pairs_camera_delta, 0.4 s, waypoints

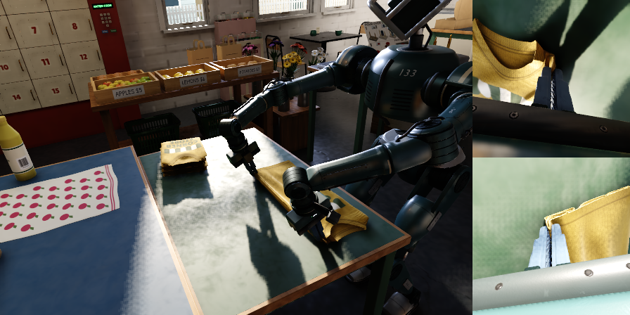R 63 52 1155, 40 73 56, 81 -57 15, 4. L 225 211 843, 40 72 57, -81 57 -15, 4. Base. Camera 618, -7 -88 -47

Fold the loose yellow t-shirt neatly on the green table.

R: position x=-1 y=+1 z=+1 rotation rx=+0.0 ry=+0.2 rz=-0.2 grip=+2 | L: position x=-1 y=+2 z=+0 rotation rx=+0.0 ry=+0.1 rz=-0.2 grip=-4 | base forward=+0 left=+0 turn_left=+0.0
